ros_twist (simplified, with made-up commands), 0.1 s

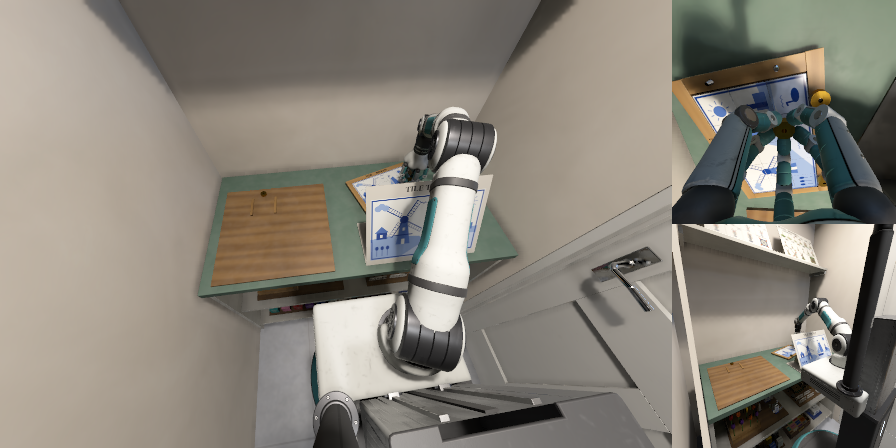R 681 -245 68, 0 1 -100, -67 74 1, 20, tips 0 -18 146, 18 -7 146, 11 14 147, -10 14 146, -17 -6 147. Base. Head -8 56. Camera 14 176 778, 55 -8 -83, -13 -99 0

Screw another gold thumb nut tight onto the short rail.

twist: {linear: {x: 0.038, y: -0.150, z: -0.017}, angular: {x: -0.04, y: 0.00, z: 0.51}}
gripper: {position: 0.005}
thumb: {thumb_x: 0.000, thumb_y: 0.000, thumb_z: 0.000}
index: {index_x: 0.000, index_y: 0.000, index_z: 0.000}
middle: {middle_x: 0.000, middle_y: 0.000, middle_z: 0.000}
ring: {ring_x: 0.000, ring_y: 0.000, ring_z: 0.000}
little: {little_x: 0.000, little_y: 0.000, little_z: 0.000}
cmd_vel: {linear: {x: 0.000, y: 0.000}, angular: {z: 0.00}}
head: {pan: 0.00, tilt: 0.00}
